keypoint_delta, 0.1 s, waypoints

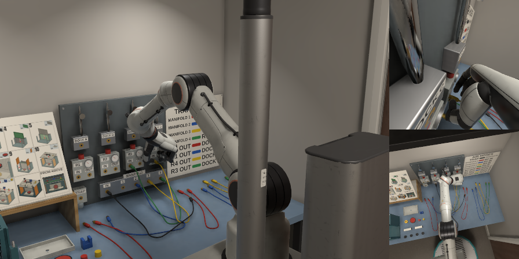R -170 557 1614, -23 92 31, 80 0 61, 11, tips 24 43 154, 25 89 157, 9 62 103, -14 58 87, -31 56 81. Base. Camera 689, 0 25 97, 100 1 0

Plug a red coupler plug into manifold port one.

R503496492503501504496500499t500501500i500500501m500499502r500500503l501500503 B500501500
